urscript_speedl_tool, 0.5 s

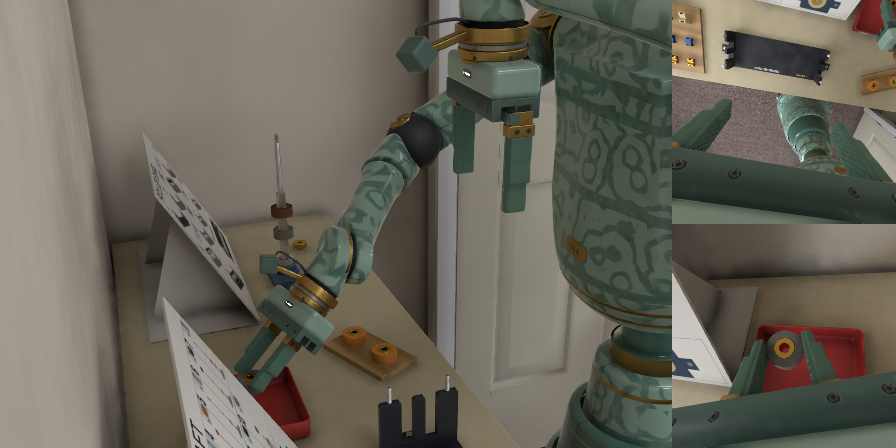R -141 588 918, -64 65 -41, -54 1 84, 38. L 139 252 731, -1 100 1, -24 -1 97, 110. Base. Camera 671, -2 37 93, 100 4 0

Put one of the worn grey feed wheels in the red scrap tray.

speedl(in_tool([-0.051, 0.004, 0.078, 0.00, 0.00, 0.00]), a=5) # right
rq_move(186) # right
speedl(in_tool([0.000, 0.000, 0.000, 0.00, 0.00, 0.00]), a=5) # left
rq_move(0) # left
set_base([0.000, 0.000, 0.000])
